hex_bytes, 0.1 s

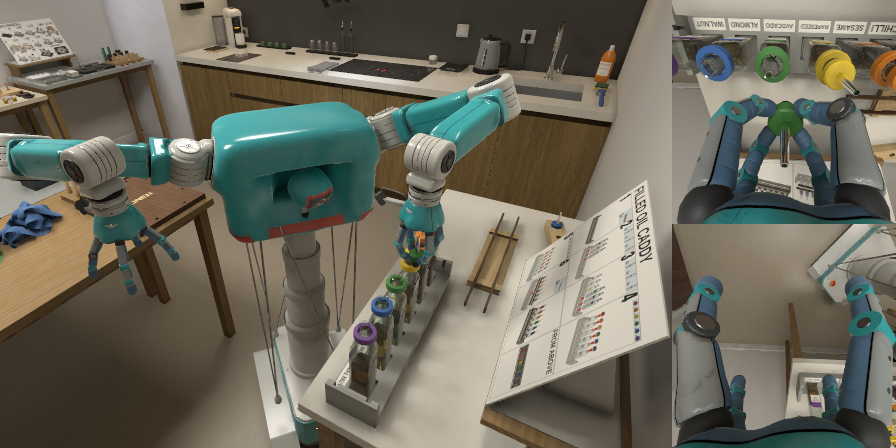R -394 487 584, 0 100 0, 95 0 32, 126, tips 0 -73 123, 72 0 123, 0 72 123, -72 0 123. L 157 510 633, -1 100 -2, -28 2 96, 26, tips 0 21 122, 19 0 123, 0 -19 123, -21 0 122. Base. Camera 1627, -1 57 82, 100 2 0

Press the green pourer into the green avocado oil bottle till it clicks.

800800800800800800000800800800800800800800800800800800800865821833800800800E9D800800800800800800800800800800800800800800800
